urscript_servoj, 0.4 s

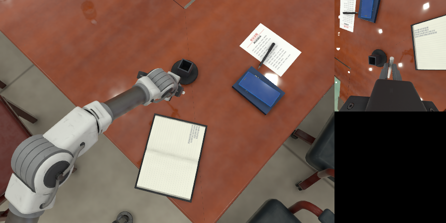R joints -22 60 -22 66 29 37 70, 727 126 147, 38 5 -92, -90 -23 -38, 11. Torso joints 316. Camera 443 -104 1068, 21 20 -96, 69 -72 0
servoj([-0.3836, 1.0482, -0.3899, 1.1436, 0.5065, 0.6388, 1.2154])
rq_move(219)
set_torso([0.316])

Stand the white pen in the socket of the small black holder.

servoj([-0.4982, 1.0629, -0.4984, 1.1137, 0.3579, 0.5754, 1.1531])
rq_move(254)
